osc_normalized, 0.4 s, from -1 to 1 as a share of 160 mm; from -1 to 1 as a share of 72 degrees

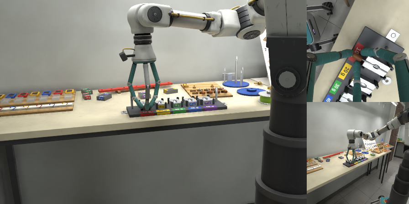R 507 -111 34, -6 5 -100, 75 -66 -7, 19, tips 0 -18 200, 14 5 200, -14 6 201. Base. Camera -183 697 342, 61 -75 -27, -78 -63 -3

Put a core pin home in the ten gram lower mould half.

[-0.007, 0.006, 0.053, -0.007, -0.011, 0.003, 0.77, 0.000, 0.000, 0.000, 0.004, 0.007, 0.005, 0.000, 0.000, 0.000, 0.000, 0.000, 0.000]
